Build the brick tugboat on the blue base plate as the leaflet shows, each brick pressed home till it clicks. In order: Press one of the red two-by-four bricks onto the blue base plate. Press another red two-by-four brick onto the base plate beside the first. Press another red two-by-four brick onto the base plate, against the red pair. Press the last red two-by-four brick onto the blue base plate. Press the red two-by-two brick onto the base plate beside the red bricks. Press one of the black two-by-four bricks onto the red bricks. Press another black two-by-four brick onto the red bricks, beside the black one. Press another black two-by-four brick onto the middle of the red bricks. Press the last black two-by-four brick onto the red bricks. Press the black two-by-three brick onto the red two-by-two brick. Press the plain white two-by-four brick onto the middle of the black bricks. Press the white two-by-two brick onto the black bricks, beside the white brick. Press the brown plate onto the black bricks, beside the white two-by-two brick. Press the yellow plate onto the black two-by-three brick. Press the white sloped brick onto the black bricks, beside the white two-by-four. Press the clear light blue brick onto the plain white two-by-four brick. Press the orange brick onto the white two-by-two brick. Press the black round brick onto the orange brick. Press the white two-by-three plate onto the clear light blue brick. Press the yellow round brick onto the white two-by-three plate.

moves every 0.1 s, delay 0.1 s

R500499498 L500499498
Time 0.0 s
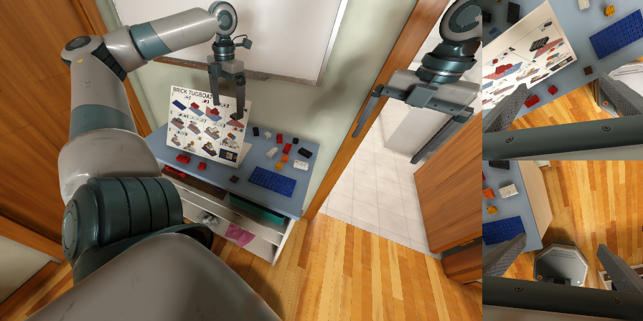C545 R592573336500600500567500426128e617516255 L487579398500600500567500426128e409530367 E547545

R500497498 L500497498
R500492498e498495502 L500492498e502493501
R500485498e499487502 L500484499e502485501
R500477498e499479502 L500476499e502477501
R500471498e498475503 L499470498e502472501
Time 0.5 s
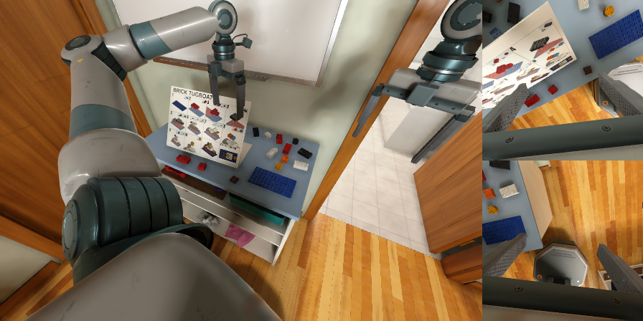C545 R592572336500600500567500426128e617514255 L487579398500600500567500426128e410529367 E547545

R500467498e497473503 L499467498e502471501
R499469499e497473503 L500469498e502471501
R499470499e498473503 L500470499e502471501
R500471499e498473502 L500470498e502471501
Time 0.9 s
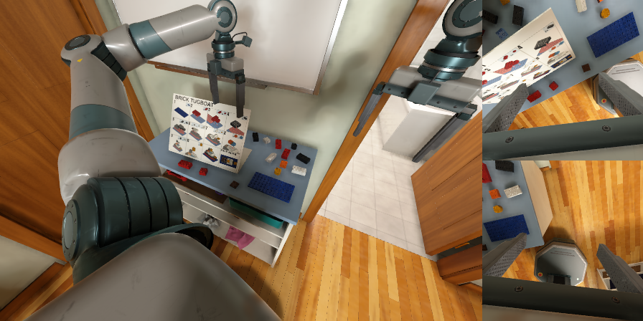C545 R592571336500600500567500426128e617514255 L487578398500600500567500426128e410529367 E547545

R500471498e499474502 L500471498e502471501
R500472498e499474502 L500472498e502472501
R500471498e499474502 L500471498e502471501
R500471498e499474502 L500471499e502471501
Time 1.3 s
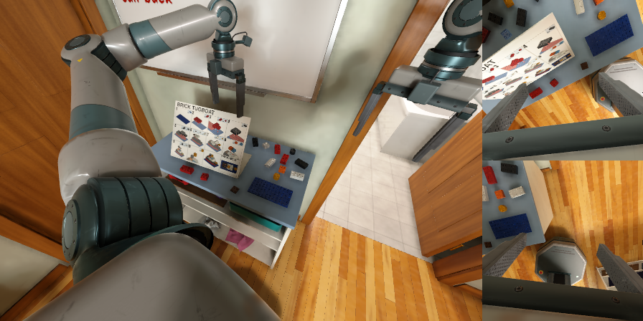C545 R592571336500600500567500426128e617514255 L487578398500600500567500426128e410529367 E547545

R500471498e499474502 L500471499e502471501
R500472498e498474502 L500471498e502471501
R500474498e498475502 L500473498e502473501
R500479498e499478502 L500478498e501475501
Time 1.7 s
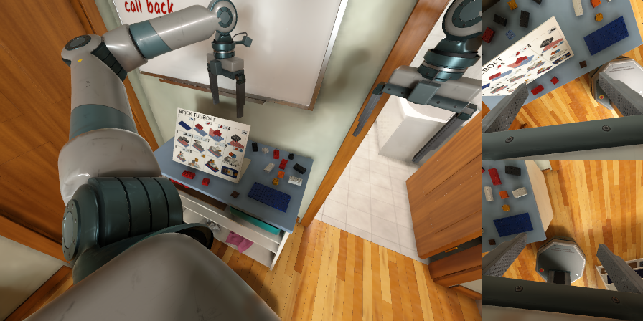C545 R592571336500600500567500426128e617515255 L487578398500600500567500426128e410530367 E547545

R500486498e500486503 L500486498e501482501
hold
hold
hold
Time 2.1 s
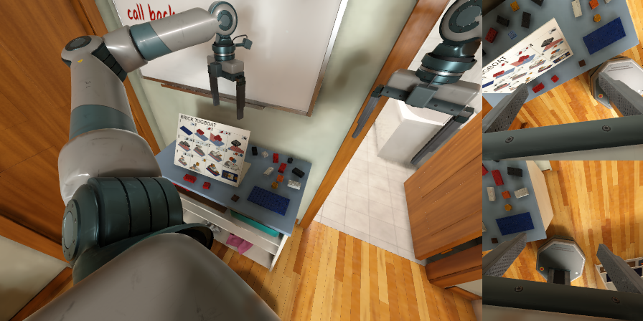C545 R592573336500600500567500426128e617516255 L487580398500600500567500426128e409531367 E547545

hold
hold
hold
B500504500
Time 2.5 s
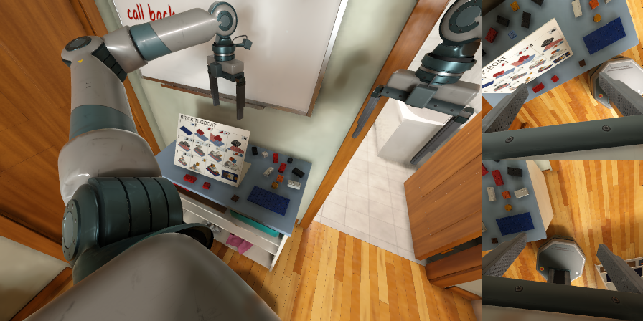C545 R592573336500600500567500426128e617516255 L487579398500600500567500426128e409530367 E547545

B501510501
B502518501
B502526502
B502533502
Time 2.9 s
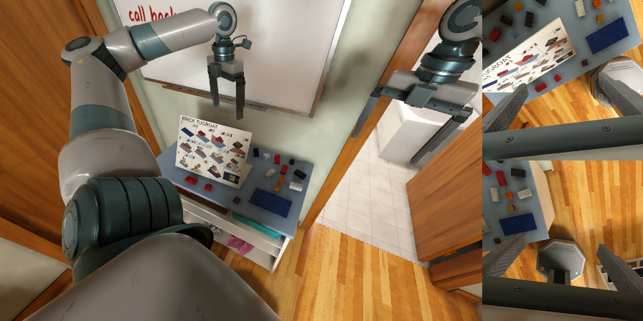C545 R592573337500600500567500426128e616516257 L486579398500600500567500426128e408531368 E547545

B503539503
B504545503
B504550504
B504554504
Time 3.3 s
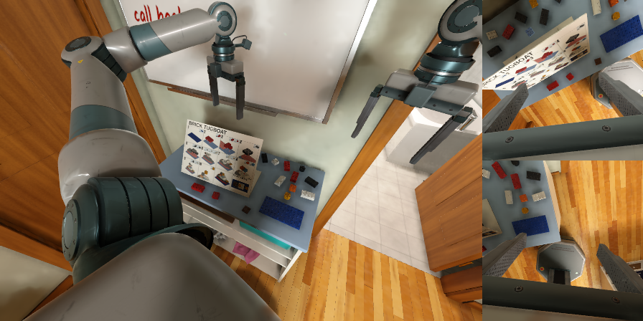C545 R592573337500600500567500426128e619516253 L486579398500600500567500426128e411531365 E547545

B504557504
B504561504
B504563505
B505564505
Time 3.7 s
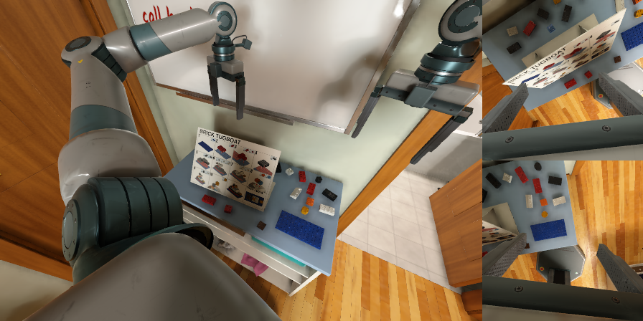C545 R592573336500600500567500426128e617516256 L486579398500600500567500426128e409531367 E547545

B505564505
B505563505
B504561505
B504559504
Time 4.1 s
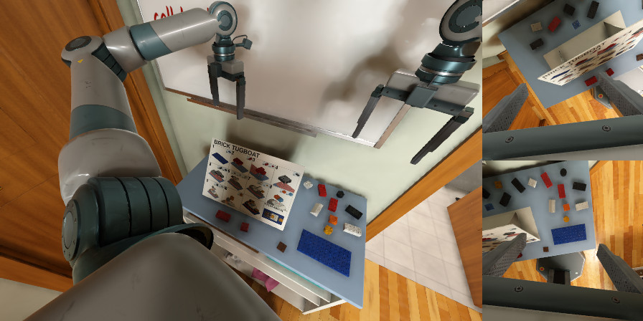C545 R592573336500600500567500426128e620516252 L487580398500600500567500426128e412530364 E547545

B504556504
B504552504
B504546504
B503541503
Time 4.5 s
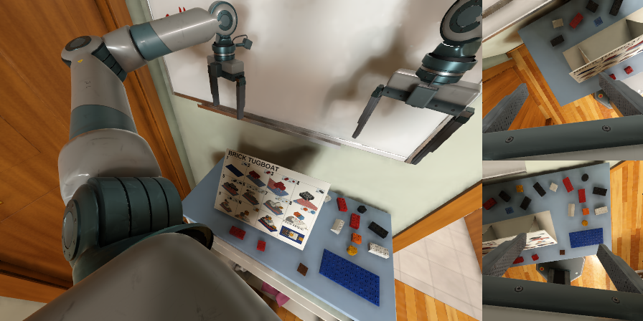C545 R592573336500600500567500426128e618516254 L487580398500600500567500426128e410530367 E547545

R501499497 B503534502
B502528502
B502520502
B501513501
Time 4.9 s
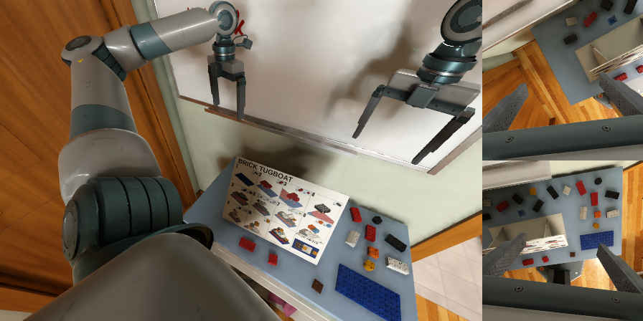C545 R592573336500600500567500426128e619516254 L487580397500600500567500426128e411530366 E547545

hold
hold
hold
E494502
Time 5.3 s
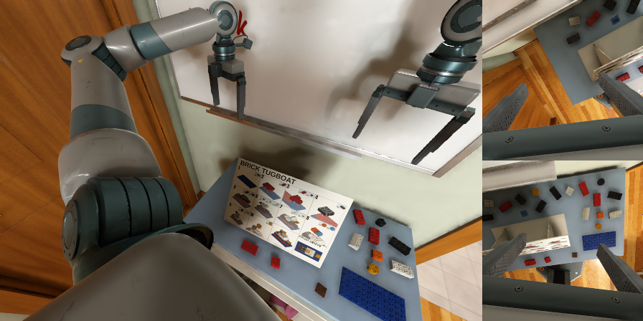C545 R592573336500600500567500426128e617516255 L487579398500600500567500426128e409530367 E547545

E473508
E441518
E406529
E380537
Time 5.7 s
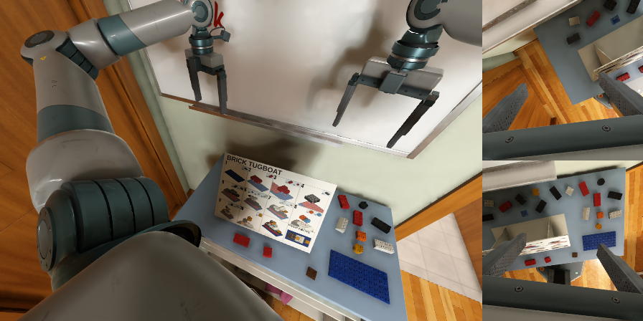C548 R569571353500600500580500440128e610515279 L454578393500600500580500441128e385529348 E536548

E366541
E368540
E385535
E416526
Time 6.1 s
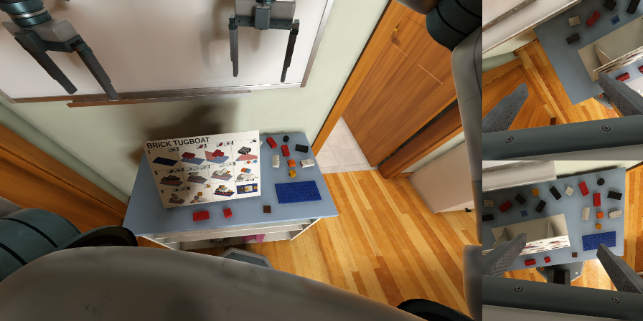C559 R487568375500600500600500496128e563512336 L370575342500600500600500497128e338526265 E502558

hold
hold
hold
hold
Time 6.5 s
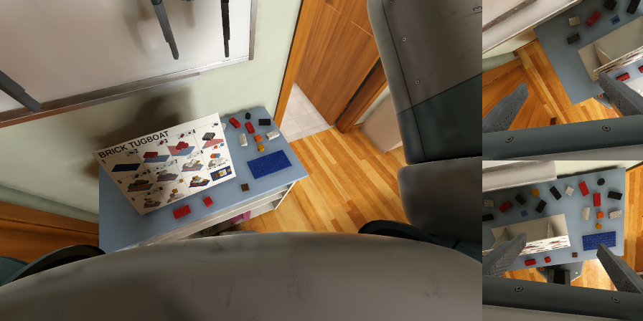C561 R471568373500600500600500508128e551511344 L358574328500600500600500508128e335525248 E495561

hold
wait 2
R506507503 L504506502501502500500
R512516509 L508514506501505499460
R522530518 L514527511501509499460
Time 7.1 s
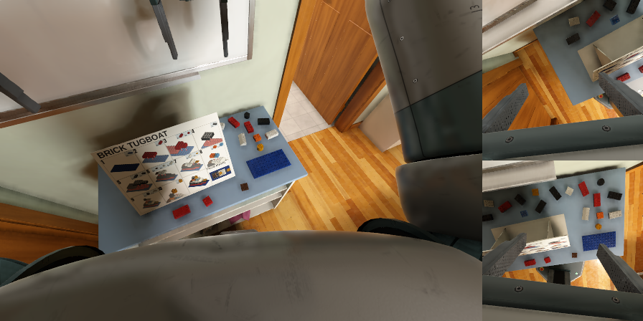C561 R473571375500600500600500508128e552512345 L359577329501600501600499505104e335526248 E495561

R528541526 L518537516502512499460
R535551532 L522548520503514499467
R538557535e524535508 L524555522504516499500
R540560537e522536507 L525560521504516498500
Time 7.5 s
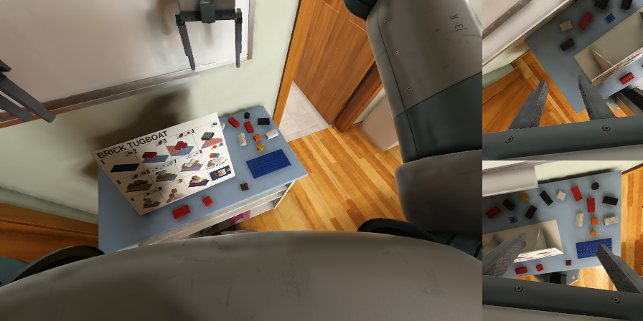C561 R483586385500600500600500508128e560523347 L365592335502600502600498490056e336528253 E495561

R541561537e519537506 L525563520504516498500
R541561537e516539505 L523565518505515498500
R540561536e514538503 L523566518505514499500
R537557533 L522567516506513499500
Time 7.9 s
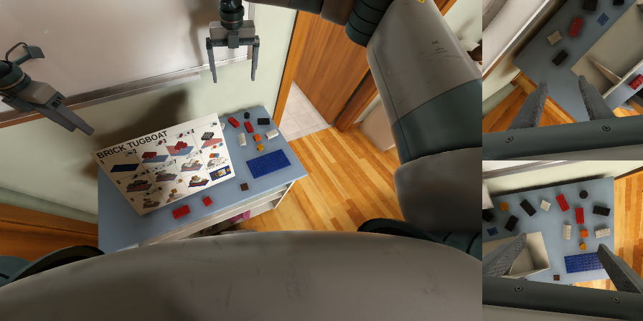C561 R498610399500600499600500508128e567536349 L374617342505600507595497470056e337531260 E495561

R532552529 L521568515506513499500
R525542521 L521568515506513499500
R516531514 L522566517505513499500
R509517507 L523561519505513499500e512530536
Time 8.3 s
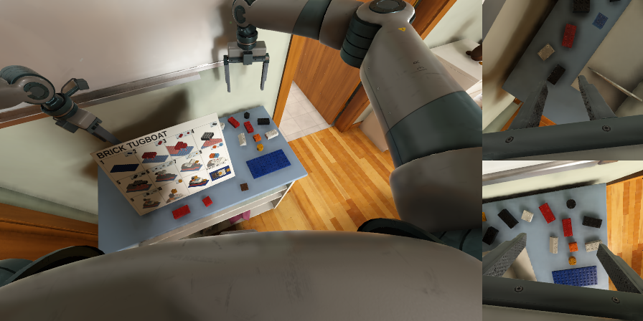C561 R506624406500600499600500508128e569546349 L380638347507599511591498458056e339537271 E495561

L524555522505514499500e511537533
L525549526505515499500e515536534
R501499498 L527543529504516498500
L528538530504516498500
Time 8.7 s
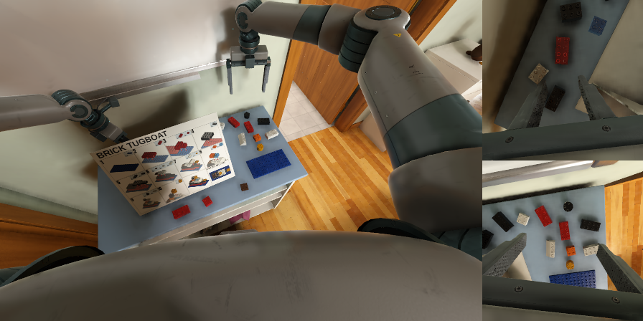C561 R506625407500600500600500508128e569547349 L390658357511598513580499440056e344547282 E495561

L526533529503515499500
L520527522503512500500
L514521515502508500500
L507513507
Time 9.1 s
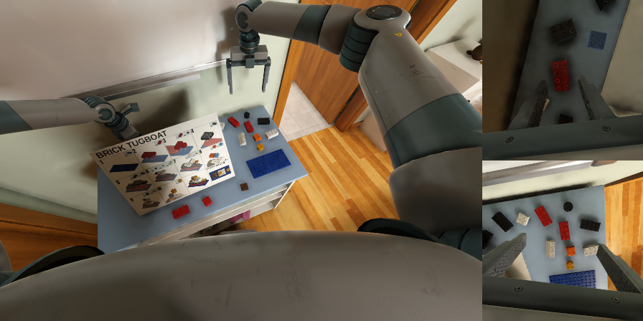C561 R506625407500600500600500508128e569547349 L396667364514598514572500430056e350554292 E495561

hold
hold
L501499499501500500500
R501499499
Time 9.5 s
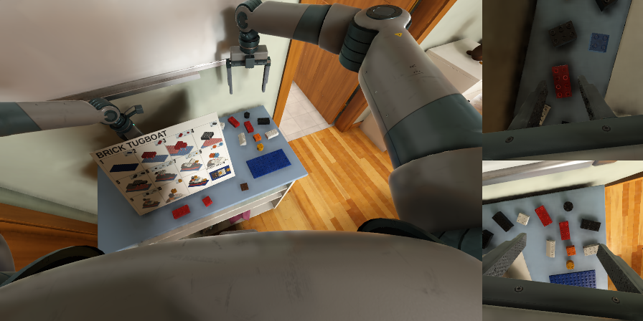C561 R506625407500600500600500508128e569547349 L396669365514598515571500429056e351555294 E495561

hold
L501498499
hold
L501497499
R501498498 L501496498
hold
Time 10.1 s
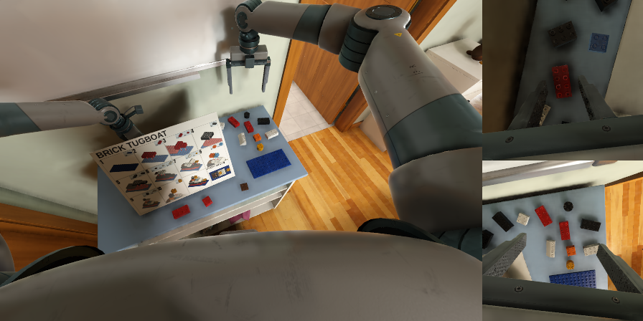C561 R506625407500600500600500508128e569547349 L396668365514598515571500429056e351555293 E495561

hold
hold
L501505500
L501512501
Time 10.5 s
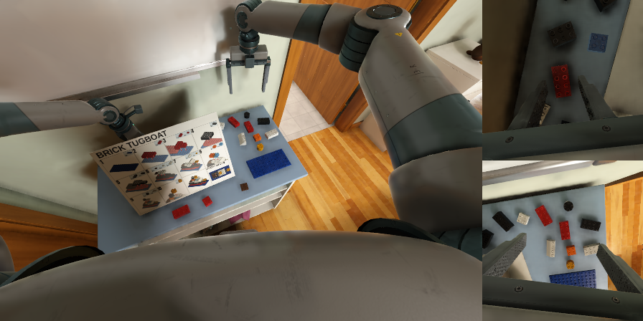C561 R506625407500600500600500508128e569546349 L396668365514598515571500429056e351555293 E495561

L501517501
L500517501
L500514500e507508508
L501510499
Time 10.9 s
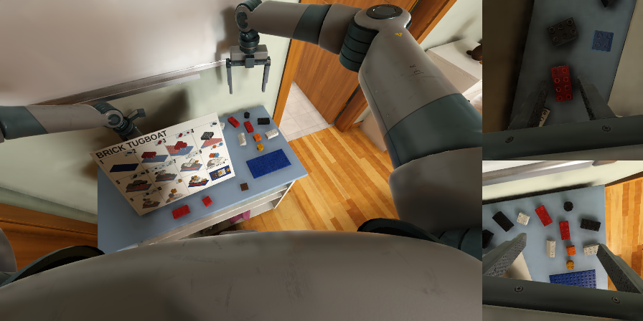C561 R506625407500600500600500508128e569547349 L396675366515598515571500429056e353559295 E495561

L501505499
hold
hold
L501499499500500500460
L501499499500500500460
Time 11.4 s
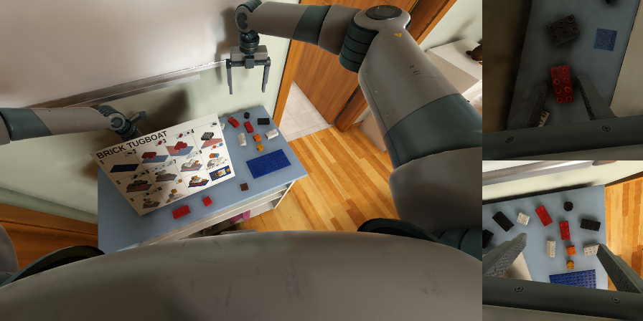C561 R506625407500600500600500508128e569547349 L396677366514598515571500429056e353559295 E495561

L501499499500500500460
L501498499500500500469
hold
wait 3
L502489498
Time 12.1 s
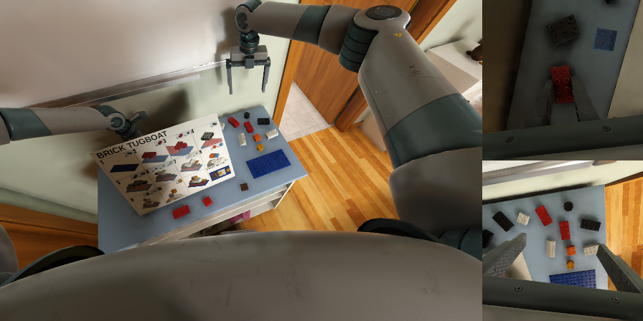C561 R506625407500600500600500508128e569547349 L396677366515598515571500429030e353559295 E495561

L503477498500499501500
L506464496
L510457494501499502500
L515450492e494475494
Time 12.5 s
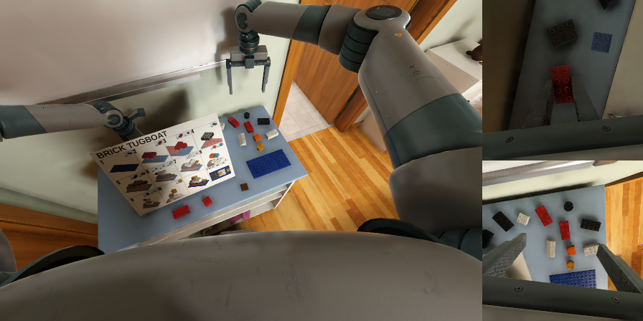C561 R506625407500600500600500508128e569547349 L397667365513598515571501430030e351554293 E495561

L518446491501499502500e495471495
L519446490500499502500
L520449490500500502500
L523448491500501502500
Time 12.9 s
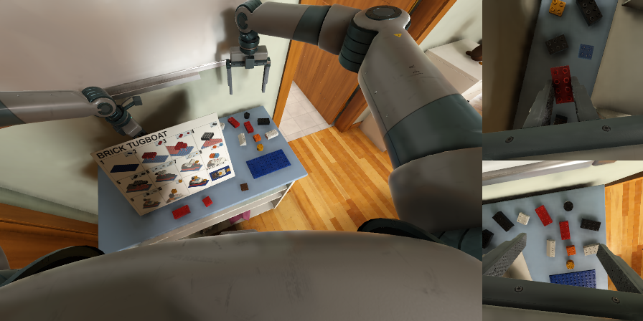C561 R506626407500600500600500508128e569547349 L403649362511598517572504431030e349545290 E495561

L526445492500501502500e504474504
L532438492499502502500e508468508
L538434492499503502500
L545433492499505502500
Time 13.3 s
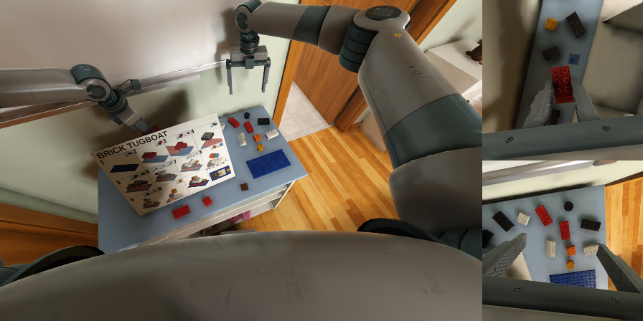C561 R506625407500600500600500508128e569547349 L412631360509598517571505430030e350534291 E495561

L550436492499506502500
L556443493499507501500e527467527
L560451493499508500500e533468531
L567461493499509500500
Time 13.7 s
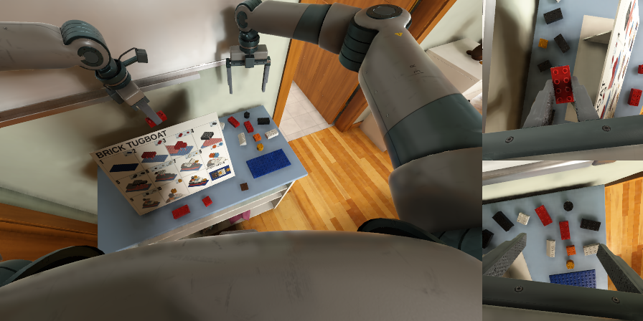C561 R506625407500600500600500508128e569547349 L432608357508598515565506424030e358523299 E495561

L573471492499509499500
L578484491499509499500
L579496490499509499500e554490543
L579509489499509499500e556498543
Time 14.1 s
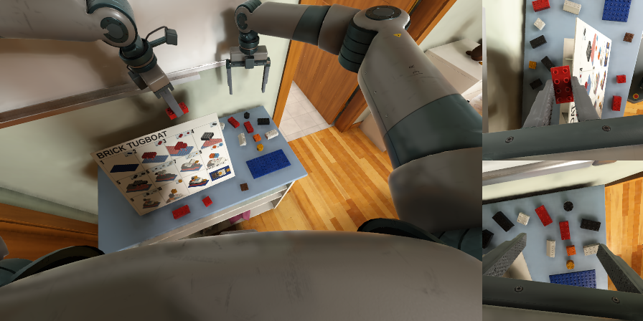C561 R506626407500600500600500508128e568547349 L454602355510599513557505418030e374516313 E495561

L577519488499509498500e559506542
L575530488499508498500e558516540
L571537488500507498500e558523537
L567544488500506498500e559531534
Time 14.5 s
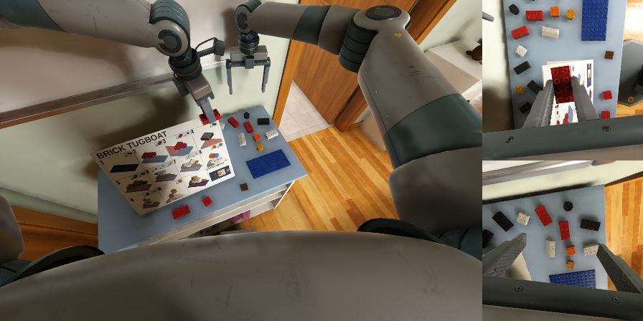C561 R506626407500600500600500508128e568547349 L483611351512599510548503412030e395519327 E495561

L563549488500505497500e556534529
L559555488500504497500e555540525
L555559489500504497500
L551562489500504498500
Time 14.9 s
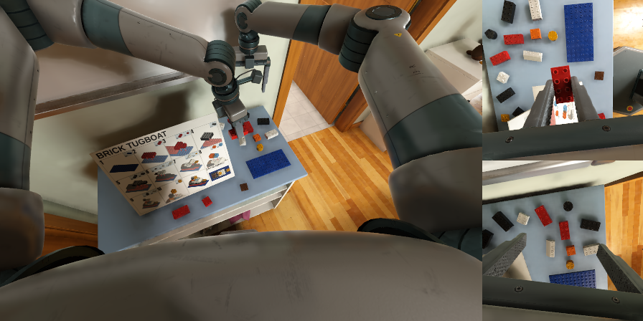C561 R506625407500600500600500508128e568546349 L504629347515598509543501410030e415531336 E495561

R500498498 L548565490500503498500
L544567490501503498500
L541568491501502498500e544557503
L535564492501502498500e539550500
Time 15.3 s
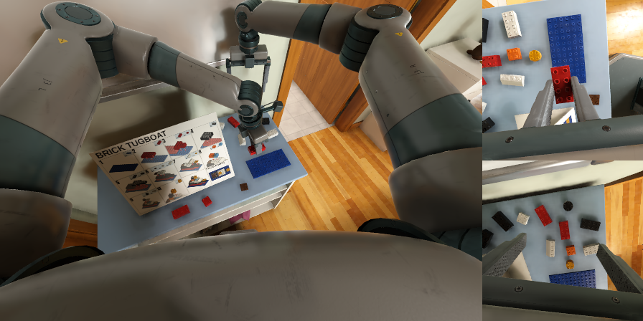C561 R506625406500600500600500508128e568546349 L518648344517598508539500408030e431550339 E495561

L530558493501502498500
L520548495
L513534497
L506519499
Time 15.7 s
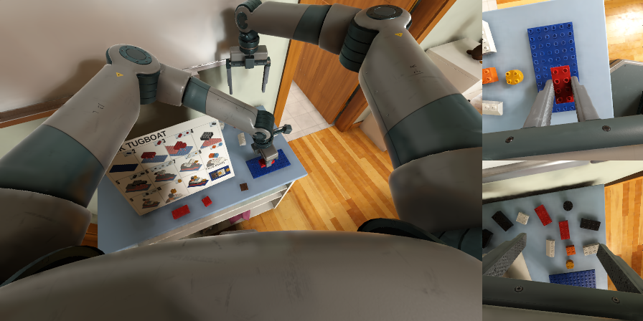C561 R506625406500600500600500508128e568546349 L528668342519598508538500407030e441563338 E495561

hold
hold
L498500499
hold
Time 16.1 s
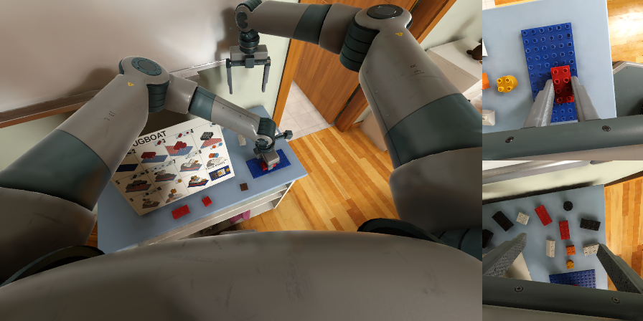C561 R506625407500600500600500508128e568546349 L529672342519598508538500407030e442565338 E495561

hold
hold
hold
L498500499
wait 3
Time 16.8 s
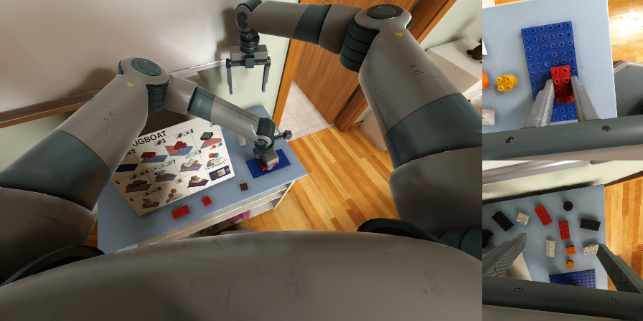C561 R506625407500600500600500508128e568546349 L529672342519598508538500407030e442566338 E495561

L499501499
L499502499500501500500
L499503499
L499503499
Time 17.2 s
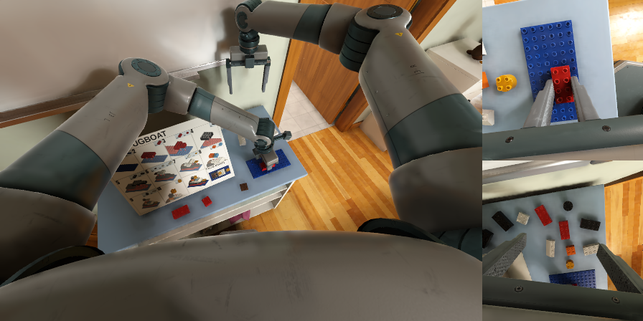C561 R506625407500600500600500508128e568546349 L529673342519598508537500407030e442566338 E495561

L499503499
L500504499
L500505499
L500508500
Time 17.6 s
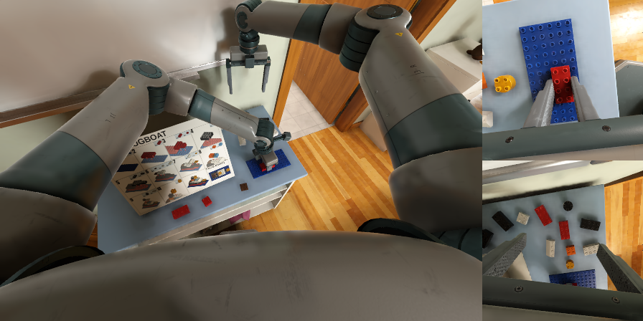C561 R506625407500600500600500508128e568546349 L529674342519598508537500407030e442567338 E495561

L500511500
L500515500
L500514500
L500513500
